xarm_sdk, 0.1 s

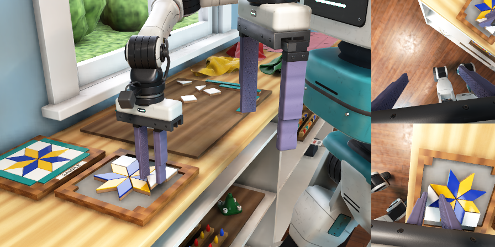R 475 -71 46, 0 1 -100, 74 -67 0, 29. L 340 180 252, 0 0 -100, 0 -100 0, 128. Base. Camera 571 701 485, -20 -90 -39, -97 22 -2
right.set_servo_cartesian([475.2, -71.4, 45.7, -179.9, -0.3, 47.9])
right.set_gripper_position(194)
left.set_servo_cartesian([339.9, 179.9, 251.7, 180.0, 0.0, 0.0])
left.set_gripper_position(850)
base.move(0.0, 0.0, 0.0)

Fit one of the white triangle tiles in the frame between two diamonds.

right.set_servo_cartesian([474.0, -71.8, 42.6, -179.9, -0.3, 47.9])
right.set_gripper_position(155)
left.set_servo_cartesian([340.1, 179.7, 251.6, 180.0, 0.0, 0.0])
